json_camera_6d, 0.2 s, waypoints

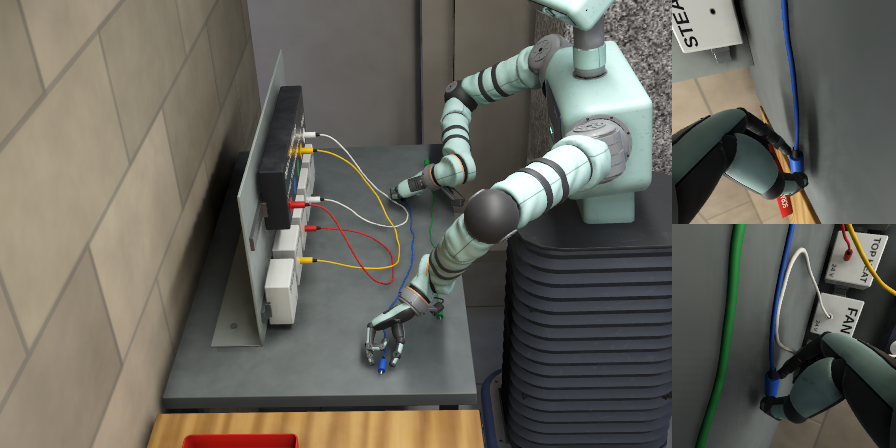R 167 -76 2125, -20 12 97, -95 22 -22, 15, tips 13 20 104, 13 59 106, 5 37 62. L 90 266 1607, -10 94 -31, 98 4 -18, 15, tips 13 -20 104, 13 -58 105, 5 -36 62. Base. Camera 1117, -7 -84 -54
{"right": {"position": [0.167, -0.076, 2.125], "rotation": [0.241, 0.968, -0.071, -0.949, 0.220, -0.224], "gripper": 0.015, "thumb": [0.013, 0.020, 0.104], "index": [0.013, 0.059, 0.106], "middle": [0.005, 0.037, 0.062]}, "left": {"position": [0.090, 0.266, 1.607], "rotation": [0.154, 0.326, 0.933, 0.983, 0.041, -0.177], "gripper": 0.015, "thumb": [0.013, -0.020, 0.104], "index": [0.013, -0.058, 0.105], "middle": [0.005, -0.036, 0.062]}, "base": [0.000, 0.000, 0.000]}

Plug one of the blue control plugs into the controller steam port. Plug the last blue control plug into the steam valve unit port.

{"right": {"position": [0.171, -0.069, 2.120], "rotation": [0.243, 0.968, -0.071, -0.950, 0.222, -0.217], "gripper": 0.015, "thumb": [0.013, 0.020, 0.104], "index": [0.013, 0.058, 0.106], "middle": [0.005, 0.037, 0.062]}, "left": {"position": [0.091, 0.270, 1.609], "rotation": [0.155, 0.325, 0.933, 0.983, 0.040, -0.177], "gripper": 0.014, "thumb": [0.013, -0.021, 0.104], "index": [0.013, -0.058, 0.105], "middle": [0.005, -0.036, 0.063]}, "base": [0.000, 0.000, 0.000]}
